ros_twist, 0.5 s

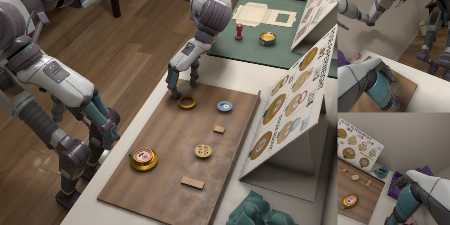R 580 -390 287, 0 0 -100, 100 0 0, 119, tips 21 -14 152, 30 130 154, 6 130 155. L 555 98 28, 0 0 -100, 38 92 0, 50, tips 21 -23 153, 30 -93 154, 6 -93 155. Camera 1040 -779 834, -39 62 -68, 87 48 -7

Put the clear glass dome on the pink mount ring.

right_twist: {linear: {x: 0.000, y: 0.000, z: 0.000}, angular: {x: 0.00, y: 0.00, z: 0.00}}
right_gripper: {position: 0.119}
right_thumb: {thumb_x: 0.000, thumb_y: 0.000, thumb_z: 0.000}
right_index: {index_x: 0.000, index_y: 0.000, index_z: 0.000}
right_middle: {middle_x: 0.000, middle_y: 0.000, middle_z: 0.000}
left_twist: {linear: {x: -0.001, y: 0.000, z: 0.011}, angular: {x: 0.00, y: 0.00, z: 0.00}}
left_gripper: {position: 0.039}
left_thumb: {thumb_x: 0.000, thumb_y: -0.013, thumb_z: 0.000}
left_index: {index_x: 0.000, index_y: 0.008, index_z: 0.000}
left_middle: {middle_x: 0.000, middle_y: 0.013, middle_z: 0.000}
